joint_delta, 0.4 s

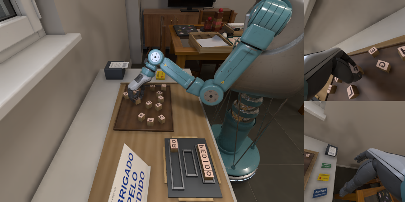R joints 131 0 -84 81 -96 95 -99, 477 74 448, 0 0 -100, 100 0 0, 96, tips 15 -12 123, 21 106 124, 4 106 125. L joints 22 14 8 103 -19 -97 51, 481 434 53, 0 -1 -100, -40 -92 1, 11, tips 15 -28 124, 16 -65 125, 6 -44 72. Torso joints 281. Base. Camera 83 921 555, 42 -65 -64, -84 -54 -1

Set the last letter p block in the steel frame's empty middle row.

R501500501499500501500500 L411554581667609447398489t500491498i501508498m500500496 B500500500
